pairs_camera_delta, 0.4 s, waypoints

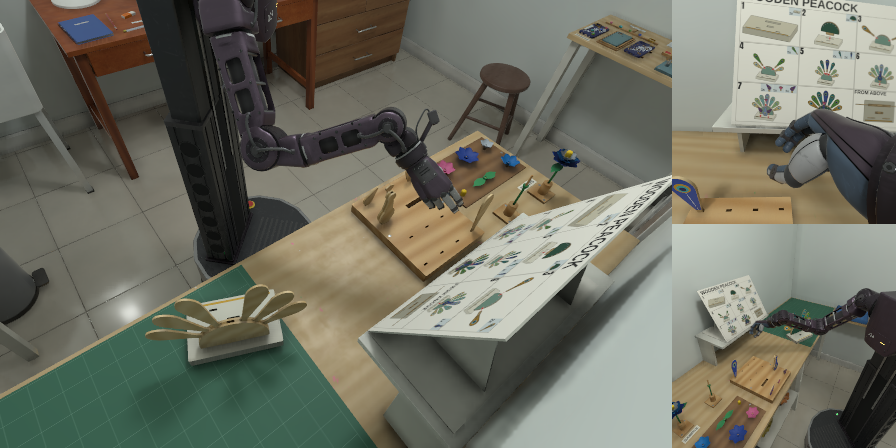R 238 -52 809, 54 45 71, 30 68 -66, 25, tips 13 21 104, 20 58 106, 5 58 105, -8 33 55, -18 33 50. Base. Camera 791, 8 -62 -78

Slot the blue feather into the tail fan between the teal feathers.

position x=+121 y=-21 z=+106 rotation rx=+1.1 ry=-3.2 rz=-9.5 grip=+1 thumb thumb_x=+0 thumb_y=+0 thumb_z=+0 index index_x=+0 index_y=+1 index_z=+0 middle middle_x=+0 middle_y=+1 middle_z=+0 little little_x=+0 little_y=+0 little_z=+0 | base forward=+0 left=+0 turn_left=+0.0
